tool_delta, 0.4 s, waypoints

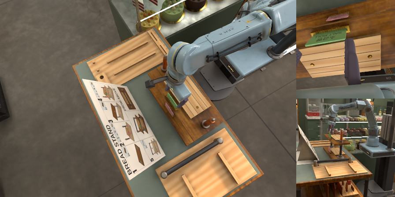R 50 606 238, -18 98 -10, -52 0 86, 72. Base. Camera 853, -5 95 32, 100 5 0

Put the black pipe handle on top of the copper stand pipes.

R538375431509525491465
